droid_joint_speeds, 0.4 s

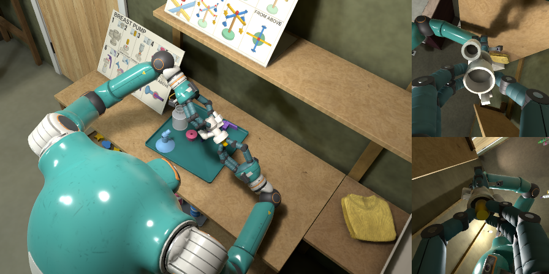R joints 23 10 -3 86 -48 78 -68, 420 -42 220, 1 84 54, -36 50 -78, 12, tips 0 -14 145, 12 16 146, -12 13 146. L joints 50 40 -15 111 -83 81 75, 423 39 269, -3 -84 -53, 96 14 -26, 35, tips 0 26 145, 12 -26 146, -12 -26 146. Torso joints 475. Base. Camera -212 -392 1176, 51 35 -79, 62 -78 6

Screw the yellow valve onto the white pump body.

[0.06, 0.25, -0.32, -0.04, 0.38, -0.17, 1.57, 1.00, 0.000, 0.003, 0.000, 0.000, -0.008, -0.005, 0.000, -0.003, -0.001, 0.00, 0.00, 0.00, 0.00, 0.00, 0.00, 0.00, 0.84, 0.000, 0.000, 0.000, 0.000, 0.000, 0.000, 0.000, 0.000, 0.000, -0.001, 0.000, 0.000, 0.000]
